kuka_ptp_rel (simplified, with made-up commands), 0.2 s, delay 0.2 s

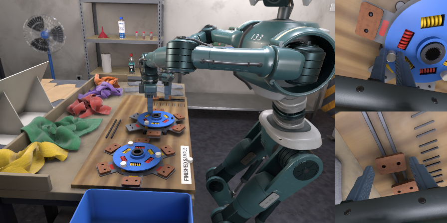R joints 93 63 -109 110 -94 74 -125, 419 -300 45, 0 0 -100, 14 99 0, 61. L joints 92 0 -105 71 97 -76 80, 482 -54 63, 1 0 -100, -17 98 0, 16. Torso joints 377. Base. Camera 366 847 455, 4 -91 -40, -100 -5 2

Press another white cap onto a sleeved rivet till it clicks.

R: PTP_REL {A1 -0.40, A2 -0.12, A3 -0.11, A4 -0.16, A5 -0.30, A6 -0.40, A7 0.06}
L: GRIP(0.0)
